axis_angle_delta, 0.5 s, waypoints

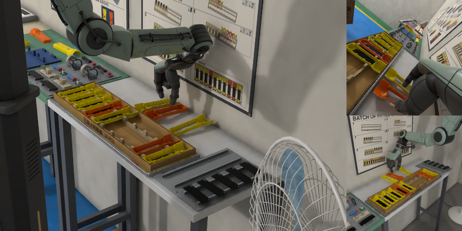R 519 -204 67, 1 0 -100, 54 84 0, 23, tips 19 27 148, 19 85 150, 8 52 90, -13 48 80. Base. Camera -1048 -806 870, 83 31 -46, 36 -93 2

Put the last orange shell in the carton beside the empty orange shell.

position: 0.3 0.1 -4.6; rotation: -0.01 -0.01 1.00 2.8; gripper: 2.3; thumb: 0.0 0.0 0.0; index: 0.0 0.0 0.0; middle: 0.0 0.0 0.0; ring: 0.0 0.0 0.0
base: 0.0 0.0 0.0
